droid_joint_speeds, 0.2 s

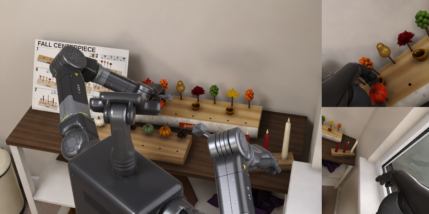R joints 46 127 23 131 136 -85 45, 187 -261 460, 0 0 -100, 100 0 0, 96, tips 15 -12 123, 21 106 124, 4 106 125, -13 107 122, -28 104 102. L joints -53 124 22 103 32 -47 112, 532 454 99, 20 13 -97, -83 -50 -24, 38, tips 15 -20 124, 24 -72 125, 6 -73 125, -10 -43 56, -22 -42 51. Torso joints 287. Base. Camera -560 -802 1446, 51 58 -63, 72 -69 -6

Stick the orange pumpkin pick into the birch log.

[0.00, 0.00, 0.00, 0.00, 0.00, 0.00, 0.00, 0.00, 0.000, 0.000, 0.000, 0.000, 0.000, 0.000, 0.000, 0.000, 0.000, 0.000, 0.000, 0.000, 0.000, 0.000, 0.000, -0.07, 0.00, 0.03, -0.02, -0.05, 0.00, 0.05, 0.77, 0.000, 0.000, 0.000, 0.000, 0.000, 0.000, 0.000, 0.000, 0.000, 0.000, 0.000, 0.000, 0.000, 0.000, 0.000, 0.000, 0.000, 0.000, 0.00]
